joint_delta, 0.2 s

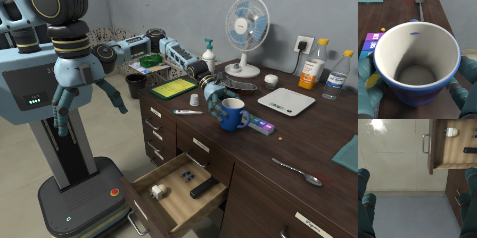R joints 131 -13 -123 37 -34 101 133, 505 37 977, 0 0 -100, 0 100 0, 112, tips 19 -66 131, 19 66 131, -19 66 131, -19 -66 131. L joints 51 102 -61 107 -95 16 -80, 551 489 825, 89 -7 -46, -7 -100 1, 69, tips 19 42 131, 19 -43 132, -19 -42 132, -19 42 132. Torso joints 466. Camera 921 -56 1222, -64 53 -56, 63 77 0

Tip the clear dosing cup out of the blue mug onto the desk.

R501501500503500499501500 L494498493499480487513494t500501500i500499500m500499500r500501500
